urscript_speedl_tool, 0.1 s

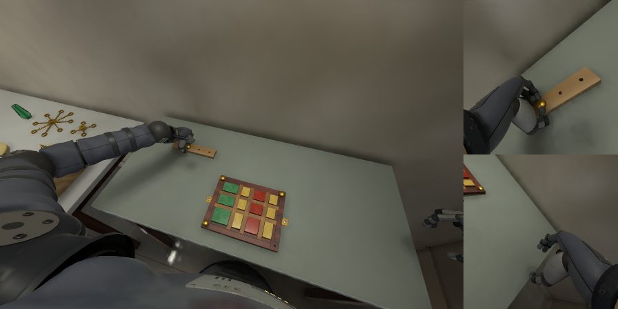R 512 469 97, 0 100 0, -7 0 100, 54, tips 15 12 124, 24 81 126, 6 81 126, -10 40 66, -21 39 59. L -196 620 511, 0 100 0, -29 0 -96, 8, tips 18 -30 107, 18 -62 108, 6 -43 66, -9 -40 59, -21 -40 53. Base. Camera 634, 0 80 60, 100 0 0

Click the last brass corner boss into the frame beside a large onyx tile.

speedl(in_tool([0.000, 0.000, 0.000, 0.00, 0.00, 0.00]), a=5) # right
rq_move(112) # right
set_thumb([0.000, 0.000, 0.000]) # right
set_index([0.000, 0.000, 0.000]) # right
set_middle([0.000, 0.000, 0.000]) # right
set_ring([0.000, 0.000, 0.000]) # right
set_little([0.000, 0.000, 0.000]) # right
speedl(in_tool([0.000, 0.000, 0.000, 0.00, 0.00, 0.00]), a=5) # left
rq_move(255) # left
set_thumb([0.000, 0.000, 0.000]) # left
set_index([0.000, 0.000, 0.000]) # left
set_middle([0.000, 0.000, 0.000]) # left
set_ring([0.000, 0.000, 0.000]) # left
set_little([0.000, 0.000, 0.000]) # left
set_base([0.000, 0.000, 0.00])
